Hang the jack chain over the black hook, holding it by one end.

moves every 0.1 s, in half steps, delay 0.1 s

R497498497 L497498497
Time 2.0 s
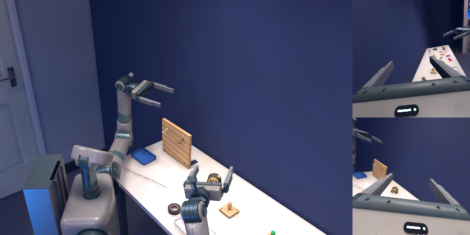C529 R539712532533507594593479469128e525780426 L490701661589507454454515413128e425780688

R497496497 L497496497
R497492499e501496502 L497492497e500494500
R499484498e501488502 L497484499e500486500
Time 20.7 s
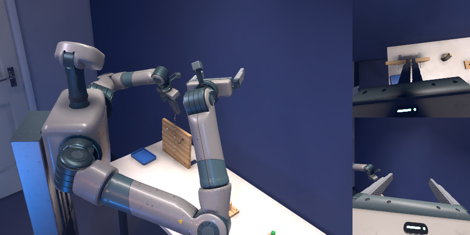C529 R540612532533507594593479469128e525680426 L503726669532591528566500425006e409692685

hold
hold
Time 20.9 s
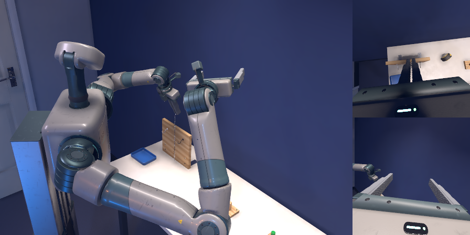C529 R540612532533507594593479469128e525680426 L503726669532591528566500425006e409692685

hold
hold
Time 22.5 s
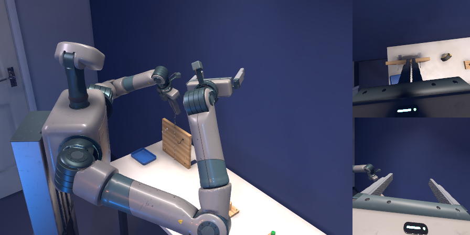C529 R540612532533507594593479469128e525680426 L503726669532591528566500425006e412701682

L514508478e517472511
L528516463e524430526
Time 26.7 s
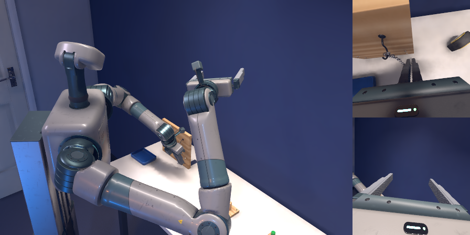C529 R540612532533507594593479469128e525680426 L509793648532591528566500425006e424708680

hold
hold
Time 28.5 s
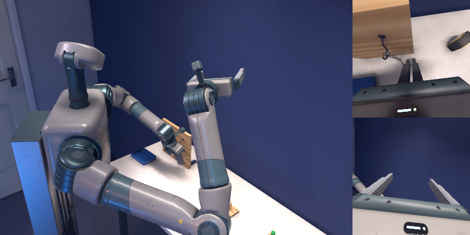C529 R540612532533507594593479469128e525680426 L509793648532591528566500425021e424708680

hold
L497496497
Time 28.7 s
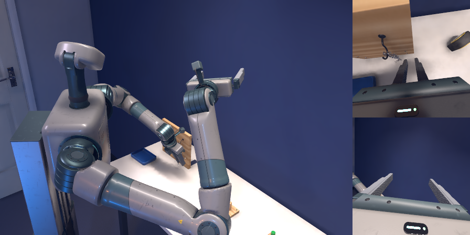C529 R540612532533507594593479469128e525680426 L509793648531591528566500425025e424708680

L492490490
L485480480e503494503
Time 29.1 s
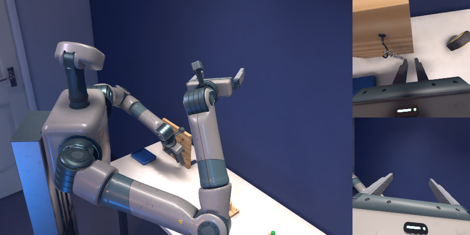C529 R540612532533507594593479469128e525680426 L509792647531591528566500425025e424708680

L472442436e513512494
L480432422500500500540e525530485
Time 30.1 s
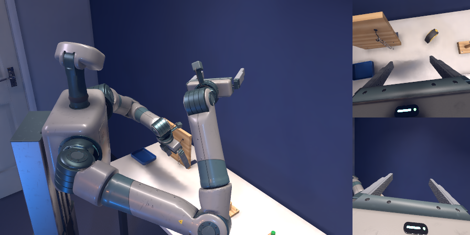C529 R540612532533507594593479469128e525680426 L506769620532591528566500425128e438720671

L498496494
hold
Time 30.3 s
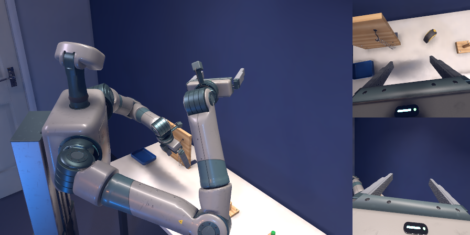C529 R540612532533507594593479469128e525680426 L506768619532591528566500425128e440721671

hold
hold
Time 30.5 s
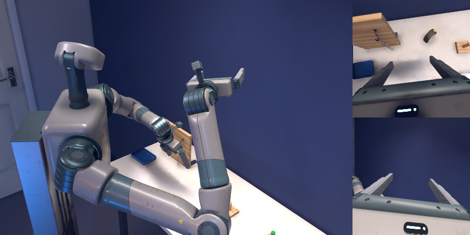C529 R540612532533507594593479469128e525680426 L506768619532591528566500425128e440721671

hold
hold
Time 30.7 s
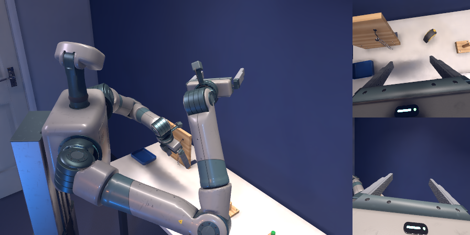C529 R540612532533507594593479469128e525680426 L506768619532591528566500425128e440721671

hold
hold
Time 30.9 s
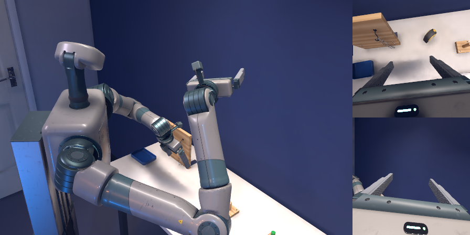C529 R540612532533507594593479469128e525680426 L506768619532591528566500425128e440721671

hold
hold
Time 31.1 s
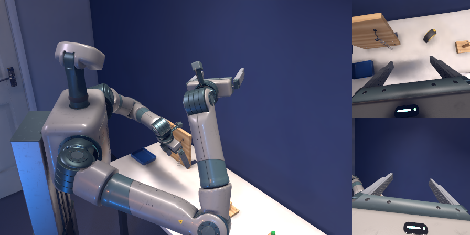C529 R540612532533507594593479469128e525680426 L506768619532591528566500425128e440721671

hold
hold
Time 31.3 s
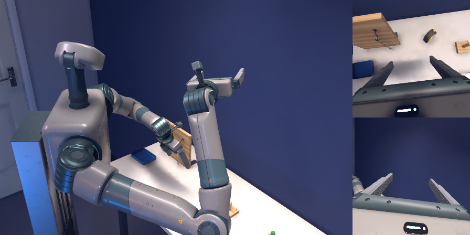C529 R540612532533507594593479469128e525680426 L506768619532591528566500425128e440721671

hold
hold
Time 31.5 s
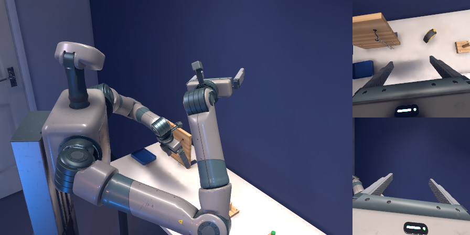C529 R540612532533507594593479469128e525680426 L506768619532591528566500425128e440721671

hold
hold
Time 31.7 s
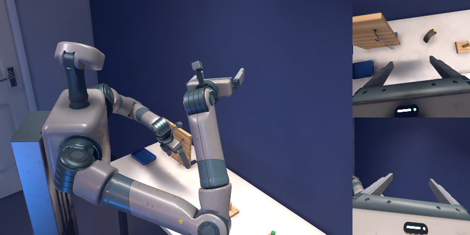C529 R540612532533507594593479469128e525680426 L506768619532591528566500425128e440721671

hold
hold
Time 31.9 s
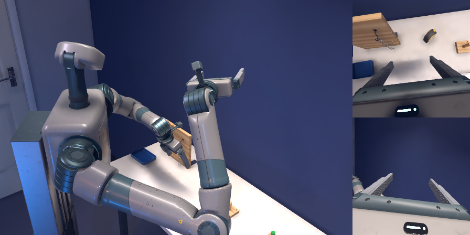C529 R540612532533507594593479469128e525680426 L506768619532591528566500425128e440721671

hold
hold
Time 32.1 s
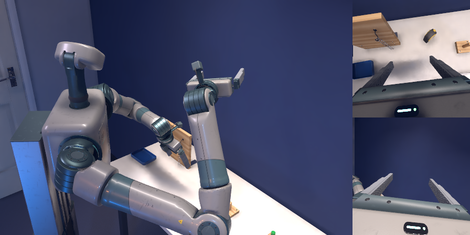C529 R540612532533507594593479469128e525680426 L506768619532591528566500425128e440721671

hold
hold
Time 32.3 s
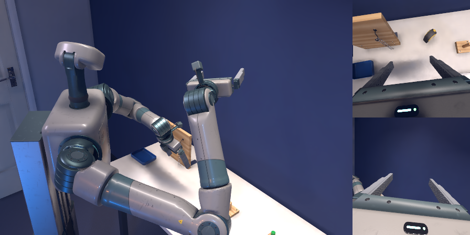C529 R540612532533507594593479469128e525680426 L506768619532591528566500425128e440721671

done
